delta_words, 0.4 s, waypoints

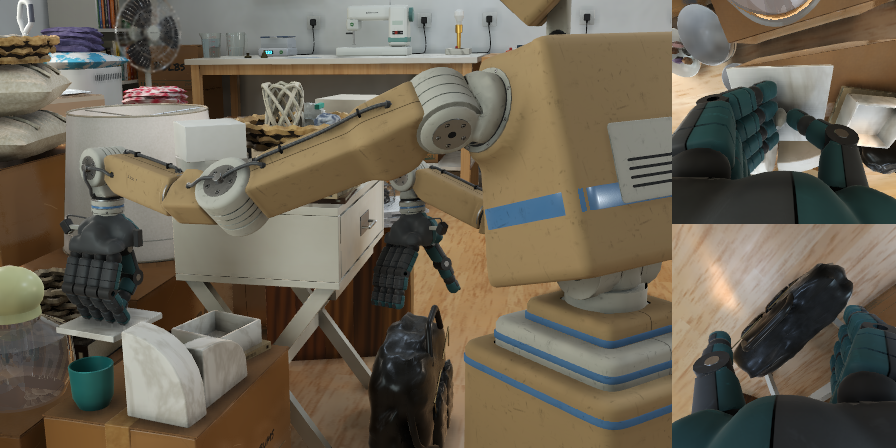R 185 582 1851, 8 99 -14, -86 0 -51, 156, tips 0 -96 181, 43 93 184, 14 93 184, -14 93 184, -43 93 184. L -430 499 1510, -2 100 -5, 44 5 90, 11, tips 0 17 176, 43 -20 182, 14 -20 182, -14 -20 182, -43 -20 182. Camera 982, 0 22 97, 100 2 0

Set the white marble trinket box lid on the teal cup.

R right 0 tipaway 0 L left 19 down 22 near 71 tipnear 1 close 11t500483493i500509497m500510497r500508497l500509497
